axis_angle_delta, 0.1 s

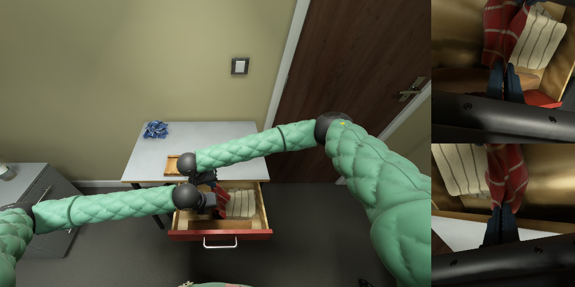R 562 12 805, 12 -42 -90, 0 91 -42, 2. L 469 12 795, 26 -41 -88, 0 -91 42, 4. Base. Head 0 46. Camera 143 1 1515, 69 0 -72, 0 -100 0

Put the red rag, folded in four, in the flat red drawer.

right position: 0.0 2.7 -0.9; rotation: 0.50 -0.75 0.43 0.2; gripper: 0.0
left position: 0.0 2.7 -0.9; rotation: -1.00 0.00 -0.01 0.1; gripper: 0.0
base: 0.0 0.0 0.0
head: 0.1 0.0
